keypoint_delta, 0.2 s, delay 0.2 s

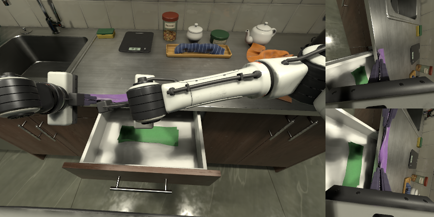R -71 387 332, -17 74 65, 3 -65 76, 3. L -249 388 340, 3 76 65, 4 -65 76, 3. Base. Head 3 52. Camera 1343, 0 79 61, 100 0 0

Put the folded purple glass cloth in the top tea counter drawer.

R515468489502521465502522477 L517467489498523476498522464 E500500
